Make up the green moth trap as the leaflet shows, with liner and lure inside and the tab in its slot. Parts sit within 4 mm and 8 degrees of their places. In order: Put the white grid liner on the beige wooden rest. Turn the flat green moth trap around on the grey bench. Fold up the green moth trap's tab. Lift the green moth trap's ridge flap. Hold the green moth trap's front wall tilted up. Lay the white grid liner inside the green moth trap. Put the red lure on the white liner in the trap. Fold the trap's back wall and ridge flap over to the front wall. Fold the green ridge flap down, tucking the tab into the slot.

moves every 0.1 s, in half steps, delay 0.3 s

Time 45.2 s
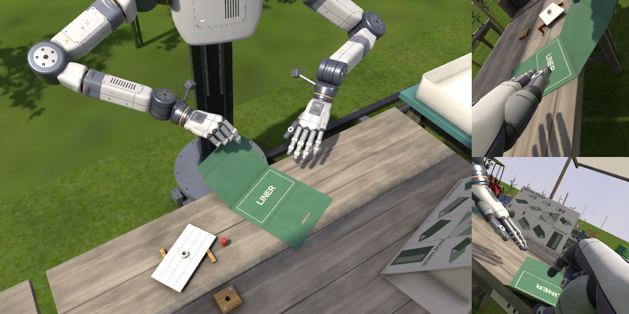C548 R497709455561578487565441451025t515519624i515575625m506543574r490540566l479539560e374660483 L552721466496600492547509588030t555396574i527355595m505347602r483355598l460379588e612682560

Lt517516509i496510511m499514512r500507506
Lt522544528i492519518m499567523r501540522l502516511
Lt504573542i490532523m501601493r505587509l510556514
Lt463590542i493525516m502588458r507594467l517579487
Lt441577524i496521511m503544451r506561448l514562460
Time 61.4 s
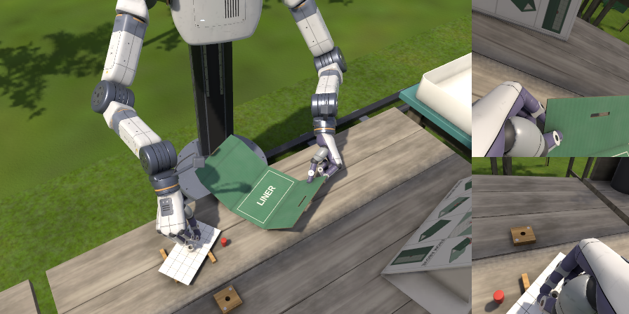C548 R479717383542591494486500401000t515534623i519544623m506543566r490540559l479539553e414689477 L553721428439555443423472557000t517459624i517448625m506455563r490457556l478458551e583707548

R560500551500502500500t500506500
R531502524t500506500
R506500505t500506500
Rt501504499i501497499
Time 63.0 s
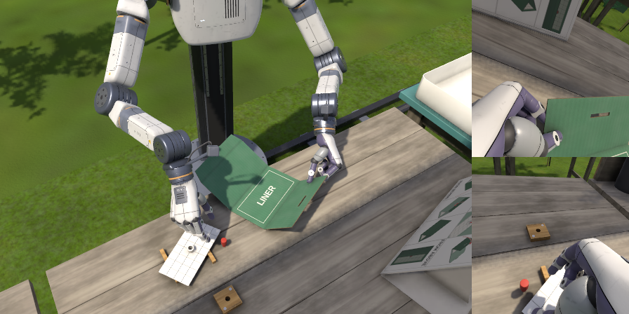C548 R481716386542591495488500401033t515514624i515580626m506543574r491540566l479539560e412689477 L553721428438555443423472557000t516459624i517448625m506455563r490457556l478458551e583707548

R487500492500500500500
hold
hold
hold
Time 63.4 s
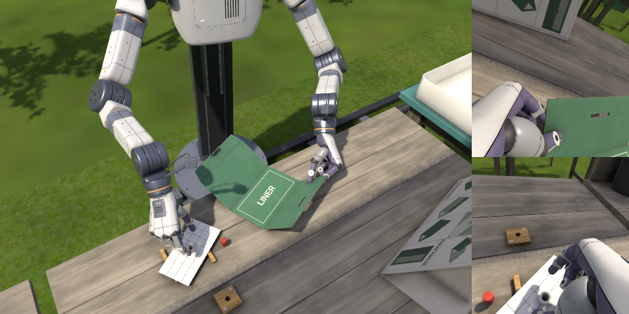C548 R470716378542591496490500401034t515513624i515580626m506543574r491540566l479539560e410686475 L553721428438555443423472557000t516459624i517448625m506455563r490457556l478458551e583707548

hold
R503512501t500506500i500495500
R503522501
R501532502t500506500i500495500
R500532500t500504500i500494500
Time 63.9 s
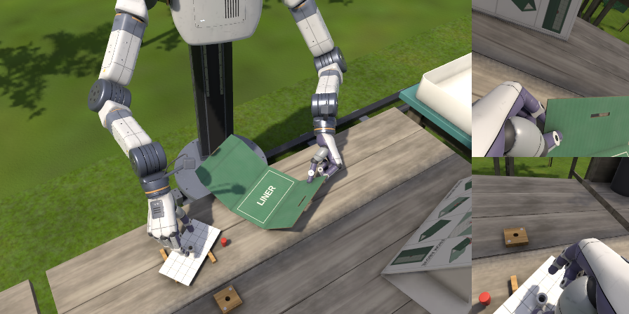C548 R470717378542591496490500401032t515514624i515579626m506543574r491540566l479539560e410686475 L553721428438555443423472557000t516459624i517448625m506455563r490457556l478458551e583707548

R500530500t500503500
R500524500t500503500i500494500e499502503
R500514500t500503500i500494500
R500506500t500504500i500494500
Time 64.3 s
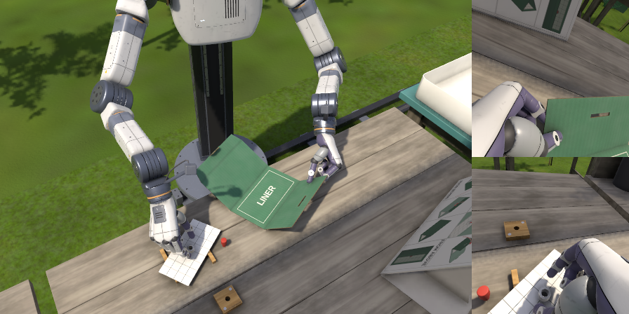C548 R471723378542591496490500401022t515520624i515572626m506543574r491540566l479539560e411688477 L553721428438555443423472557000t516459624i517448625m506455563r490457556l478458551e583707548

R500502500t500504500i500494500
Rt500504500i500494500
Rt500504500i500494500
Rt500504500i501494500
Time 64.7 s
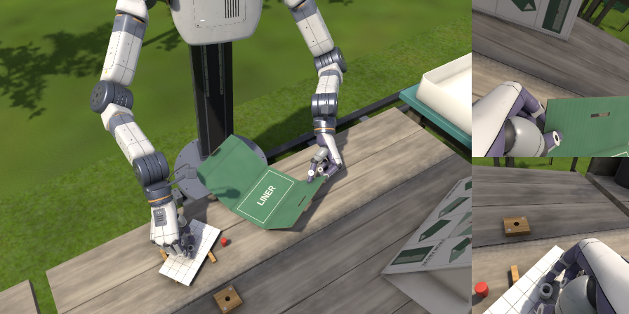C548 R471725378542591496490500401015t515524624i515565626m506543574r491540566l479539560e411688477 L553721428438555443423472557000t516459624i517448625m506455563r490457556l478458551e583707548

Rt500504500i501493500
Rt500504500i501493500
Rt500505500i500498499
R500500500t500505499i501494498
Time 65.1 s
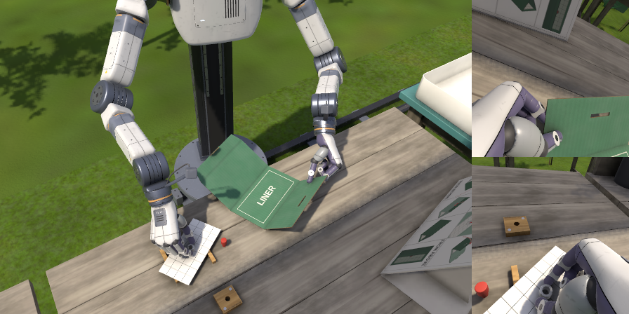C548 R471725378542591496490500401008t515528624i516559626m506543574r491540566l479539560e411688477 L553721428438555443423472557000t516459624i517448625m506455563r490457556l478458551e583707548

R500494500t501510497i502489495m500500497r500500497l500500497
R503486501t500507498i501490497l501500497
R505474503t500506498i501492497m500500497
R519468513i501494498m500500497r500500497l501501498
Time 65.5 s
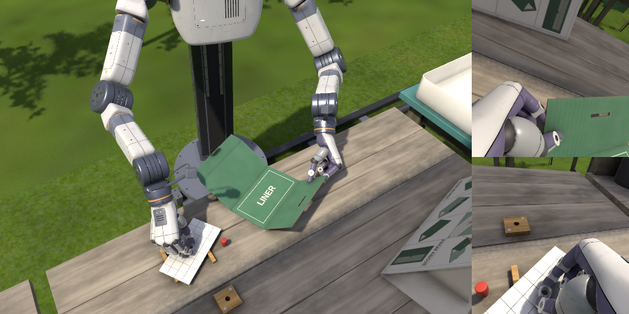C548 R471725379542591496490500401006t516530625i516558626m506543574r491540566l479539560e411688477 L553721428438555443423472557000t516459624i517448625m506455563r490457556l478458551e583707548

R536466527m500500497l500500498
R558472545500502500500m500500497r499500497l500500498
R575476558500504500500m500500497r499500497l500500498
R586486567500506500500
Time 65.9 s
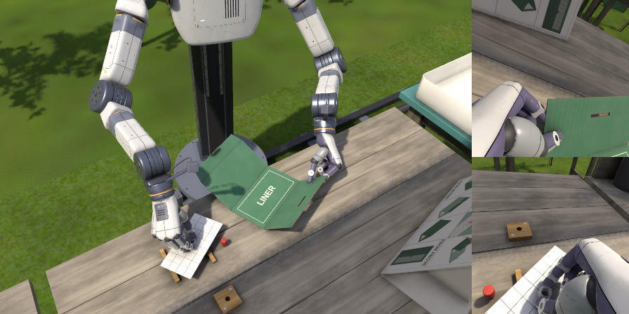C548 R474719381542591496490500401006t515529624i516556626m506544570r491540562l479540556e410687477 L553721428438555443423472557000t516459624i517448625m506455563r490457556l478458551e583707548

R588494573500506500500m500500497r500501498l500501498
R586502574502508499500t501508498i501493498m500501498e536526514
R585506576502508499500t501507498l500501499
R583510577500508500500r500502499
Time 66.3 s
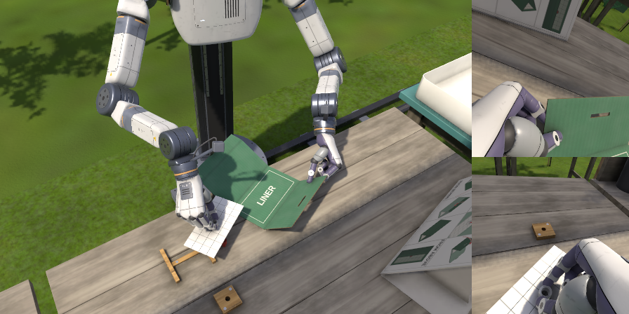C548 R490716394542591494486500401006t515529624i516556626m506544566r490540559l479540553e416692479 L553721428438555443423472557000t516459624i517448625m506455563r490457556l478458551e583707548

R583516577500508500500t501506499
R580520576500508500500
R575522573500508500500
R561520563500506500500e542518520
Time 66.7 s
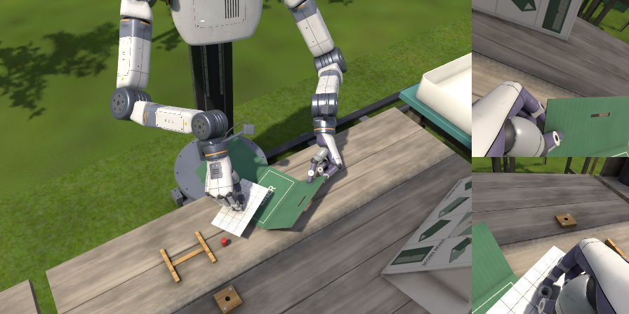C548 R506718410541591491480500402006t515529624i516557626m506545565r490542558l478541552e425698483 L553721428438555443423472557000t516459624i517448625m506455563r490457556l478458551e583707548

R543516545500504500500
R525510526
R512506511502502499500
hold
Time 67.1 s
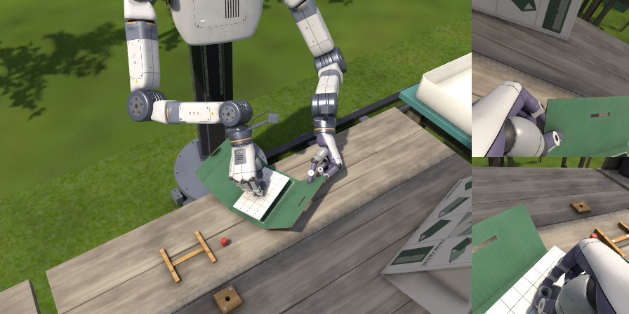C548 R519721422541591489475499403007t515529624i516556626m506545565r490542558l478541552e433702488 L554721428438555443423472557000t516459624i517448625m506455563r490457556l478458551e583707548

hold
hold
R497502499
R499506498
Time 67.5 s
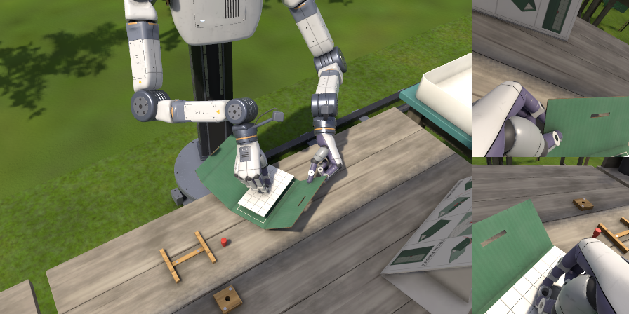C548 R521722424541591489475500403007t515529624i516556626m506545565r490542558l478541552e435703488 L553721428438555443423472557000t516459624i517448625m506455563r490457556l478458551e583707548

R499510496503500501500
R501512496503502501500
R501512496503502501500
R501512496503502501500
R499510498
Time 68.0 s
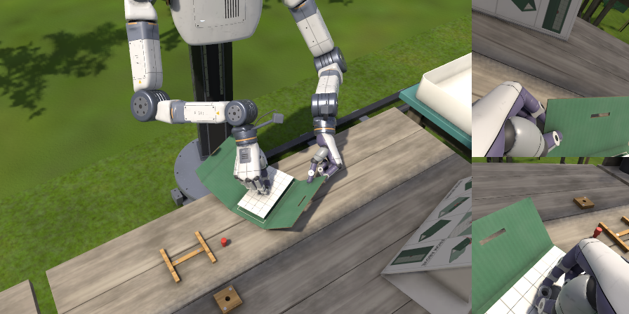C548 R520723423541591490475501403007t515529624i516556626m506545565r490542558l478541552e435703489 L553721428438555443423472557000t516459624i517448625m506455563r490457556l478458551e583707548

R499510498
R500512500
R500510500
R501508502
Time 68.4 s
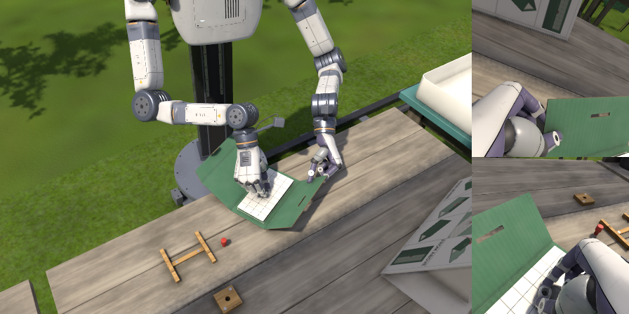C548 R520726422540591491473502404007t515529624i516556626m506545565r490542558l478541552e436703489 L553721428438555443423472557000t516459624i517448625m506455563r490457556l478458551e583707548

Rt501507498i500494498
R500504500
hold
hold
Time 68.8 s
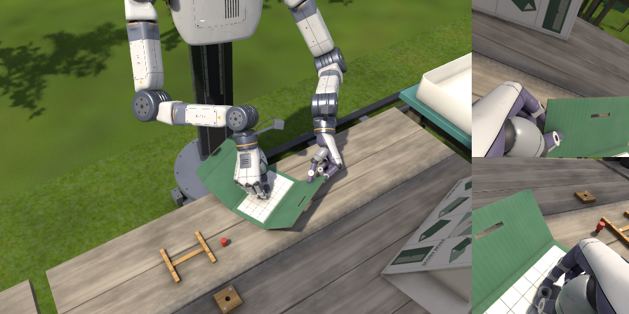C548 R520727422540591491473502404007t516529624i516556626m506545565r490542558l478541552e436703489 L553721428438555443423472557000t516459624i517448625m506455563r490457556l478458551e583707548

R500502500t501509498i501493498
Rt501511497i501492497m500500499l500500499
Rt501505499i501496499
Rt500499500i500500499m500500501l500500501
Rt500497500i500502500m500500501l500500501
Rt500496500i499505500
Rt500490500i499515500m500500502r500500502l500500501
Rt500481500i499528499m500501503r500498503l500500503
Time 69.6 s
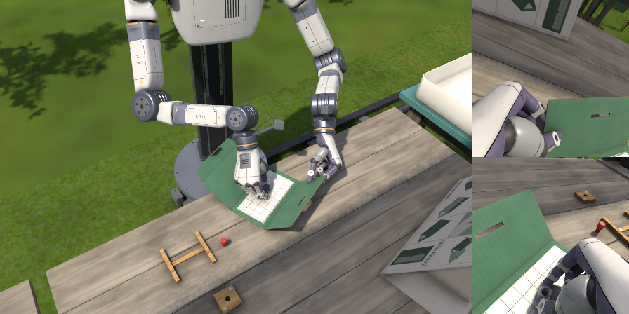C548 R520728422540591491473502404008t516527624i516557625m507545565r490543558l478541553e436703489 L553721428438555443423472557000t516459624i517448625m506455563r490457556l478458551e583707548

Rt499484500i499530499m500499506r500499503l501498505
Rt500494500i500525498r500497504
Rt500502500i500514498m500499504l500500502
Ri500506499m500500503r500499503l500500502
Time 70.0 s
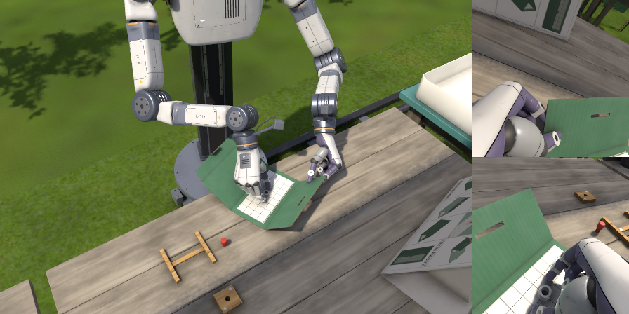C548 R520728423540591491473502404030t516514624i515574625m507545568r490541560l478541555e436703489 L553721428438555443423472557000t516459624i517448625m506455563r490457556l478458551e583707548

Ri500494501r500500502
Ri499489502
R500492500t499502500i500489502r500500502
R500482500t499500500i500495501r500501502l501500501 Lt495476489
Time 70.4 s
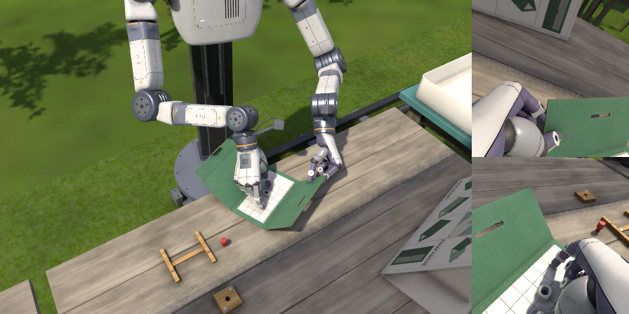C548 R520728423540591491473502404041t516512624i515592623m507544574r490539564l478539559e436703489 L553721428439555443423472557000t516459624i517448625m506455563r490457556l478458551e583707548

R496470495t500505499i501492500m500500499r500501500l501500500
R491460484500498500500t501511499i501488499m500500497r500500497l501500497
R475462468500496500500t500498500i500499500m500500501r499500500l500499500
R460472445500492500500t500495501r500500501l500500501e468476472
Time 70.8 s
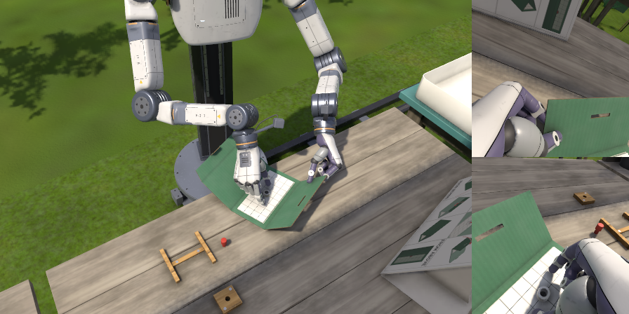C548 R520725422540591491473502404033t515514624i515581625m507544574r490540566l479539559e436703489 L554721428439555443423472557000t516459624i517448625m506455563r490457556l478458551e583707548

R444486427497492499500l500500502e457474469
R436492415497490499500t500498500
R433498414499490498500
R433494412497488499500
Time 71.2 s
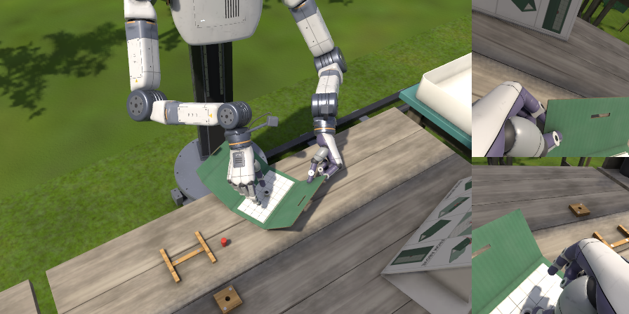C548 R513719412540591492478502403033t515514625i515579625m507544574r490540566l479539559e431698483 L554721428438555443423472557000t516459624i517448625m506455563r490457556l478458551e583707548

R434496416498490501500
R436496417498490501500
R449498432499492498500
R461498449497494499500
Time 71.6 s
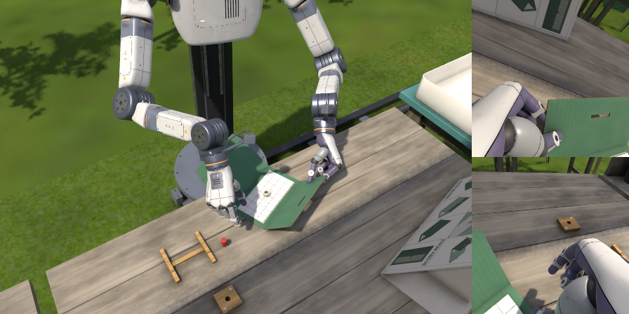C548 R500718395541591494485501401033t515514624i515580625m506544575r490540566l479539560e424693478 L553721428439555443423472557000t516459624i517448625m506455563r490457556l478458551e583707548

R478498471
R490498488
R497500497500500500500
hold
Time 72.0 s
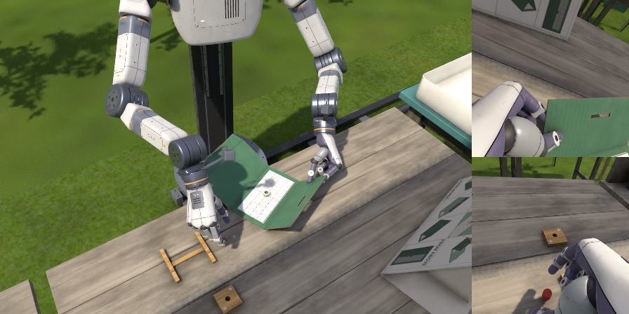C548 R492717385542591496490500401033t515514624i515580625m506544575r490540566l479539560e422689475 L553721427439555443423472557000t516459624i517448625m506455563r490457556l478458551e583707548

R500500500
R500502500t500506500i500495500
R500512500 Lt496476489
R500526500
R500534500t500504500i500496500
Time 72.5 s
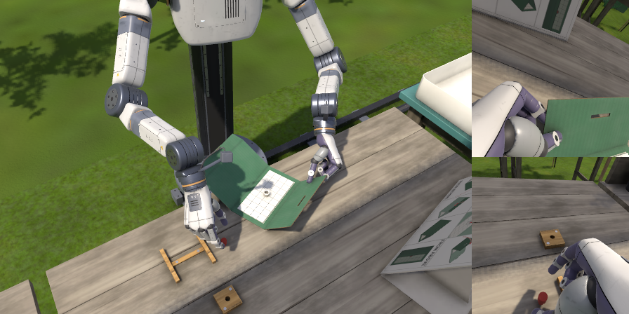C548 R491717384542591496490500401033t515514624i515580625m506544575r490540566l479539560e421688475 L553721428438555443423472557000t516459624i517448625m506455563r490457556l478458551e583707548

R500536500t500504500i500496500
R500530500i500496500e499502503
R500522500t500504500i500496500
R500510500t500504500i500496500
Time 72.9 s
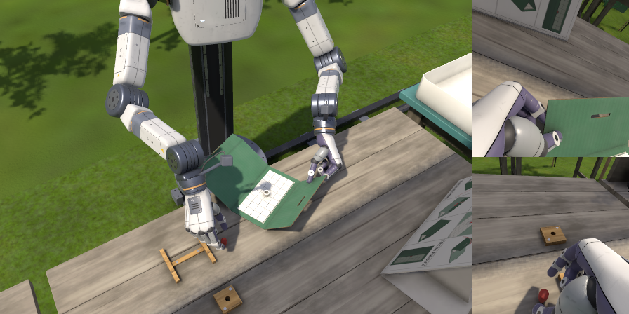C548 R491721384542591496490500401025t515519624i515575625m507544575r490540566l479539560e422689475 L553721428438555443423472557000t516459624i517448625m506455563r490457556l478458551e583707548

Rt500504500i500496500
Rt500504500i500496500
Rt500504500i500496500
Rt500505500i500496500
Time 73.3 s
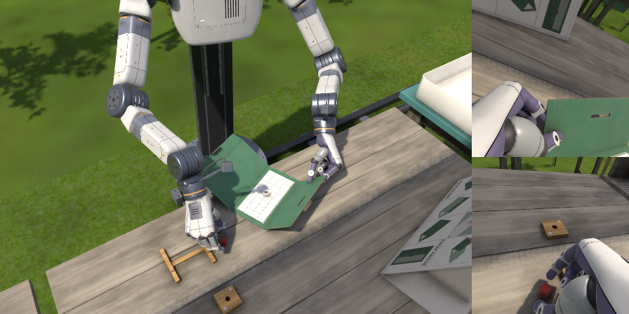C548 R491726384542591496490500401018t515524624i515570625m507544575r490540566l479539560e422690476 L553721428439555443423472557000t516459624i517448625m506455563r490457556l478458551e583707548

Rt500505500i500496500
Rt500504500i500496500
Rt500505500i500496500
Rt499505500i500496500
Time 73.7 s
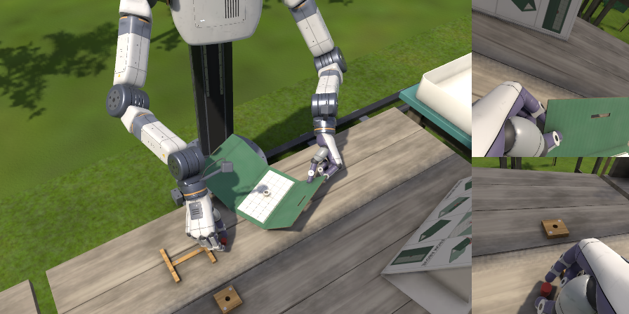C548 R491726384542591496490500401010t515530625i516564625m507544575r490540566l479539560e422690476 L554721428438555443423472557000t516459624i517448625m506455563r490457556l478458551e583707548

Rt499505500i500496500
Rt500502499i500497499m500500499
Rt501506497i501493497m500500498r500500498l500500498
Rt501511496i502489496m500500497r500500497
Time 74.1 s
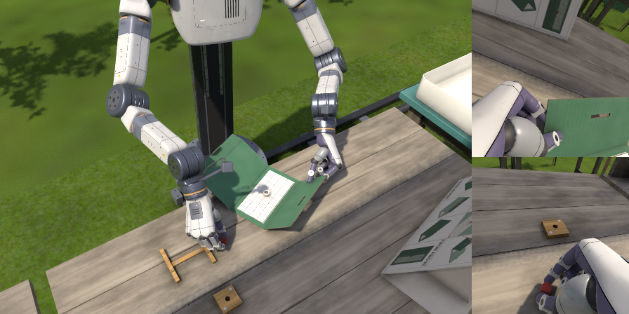C548 R491726384542591496490500401004t515534625i515561626m507544575r490540566l479539560e422690476 L553721428438555443423472557000t516459624i517448625m506455563r490457556l478458551e583707548

Rm500500497l501500497
Rm500500497r500500497
Rm500500497r500500497l501501497
Rt501510497m500500497
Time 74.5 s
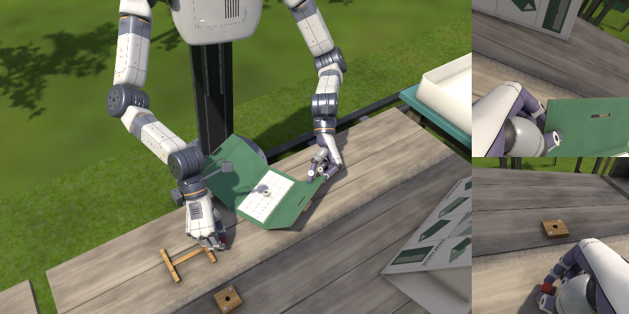C548 R491726384542591496490500401002t515535624i516559625m507544572r490540564l479539558e422690476 L553721428438555443423472557000t516459624i517448625m506455563r490457556l478458551e583707548

Rm500500497r500500497l500500498
R500496500m500500497l500500498
R500490500m500500497r500501497l500500498
R500482500
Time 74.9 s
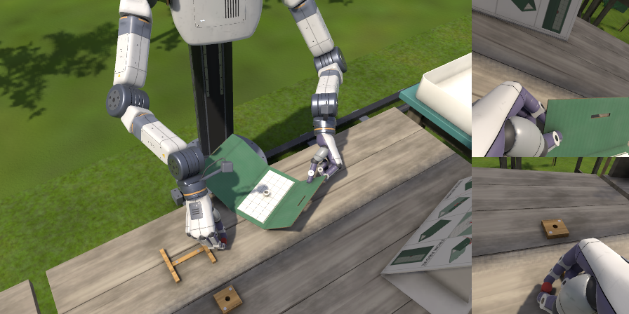C548 R491726384542591496490500401002t515535624i516560625m507544569r490540561l479540555e422690476 L553721428438555443423472557000t516459624i517448625m506455563r490457556l478458551e583707548

R504476505500498500500m500500497l500501498
R514478519500494500500m500500497r499501499
R528482535502488499500
R544490553502482499500
